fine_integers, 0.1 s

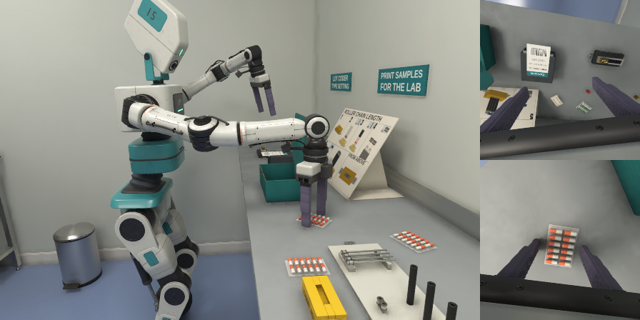R 592 -464 13, 0 0 -100, 64 76 -1, 82. L 518 139 263, 22 11 -97, -31 95 4, 128. Base. Camera 392 -1256 389, 0 97 -24, 100 -1 -4
59165,-46448,1341,-10764,-29477,65,8183,51759,13858,26250,-4524,28703,1084,12800,0,0,0

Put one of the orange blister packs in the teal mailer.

59172,-46456,1372,-10770,-29480,63,4983,51759,13855,26251,-4522,28703,1085,12800,0,0,0
